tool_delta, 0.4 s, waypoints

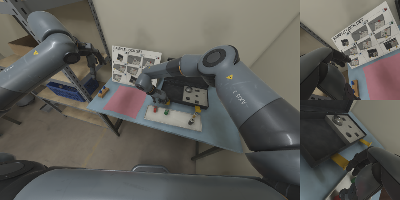R 65 560 421, 0 100 0, 100 0 3, 42, tips 17 17 124, 26 76 125, 6 76 125, -13 40 67. L -255 299 426, 0 100 0, -4 0 -100, 96, tips 17 13 122, 29 -106 123, 6 -107 125, -18 -107 121. Base. Camera 644, 0 79 61, 100 0 0

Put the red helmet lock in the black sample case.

R477458503500499510499t500500500i500500501m500500500r500500500 L500500500 B500500500
